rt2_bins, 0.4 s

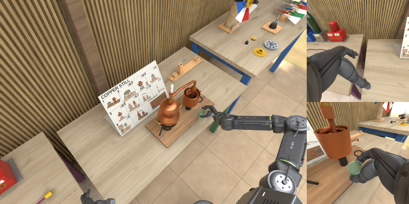R 525 -411 90, 60 31 -74, 45 -89 -1, 38, tips 12 14 105, 20 64 105, 5 64 105, -9 36 47, -18 35 43. L 520 302 243, 27 -46 -85, -86 -51 0, 81, tips 12 10 103, 20 -88 105, 5 -89 105, -8 -34 56, -18 -33 50. Base. Camera 270 233 1099, 42 -39 -82, -68 -73 0

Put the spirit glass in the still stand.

0 153 59 123 130 130 159 182 128 128 128 128 128 128 128 128 128 128 128 128 128 128 128 128 128 128 128 128 128 2 128 128 128 128 128 128 128 128 128 128 128 128 128 128 128 128 128 128
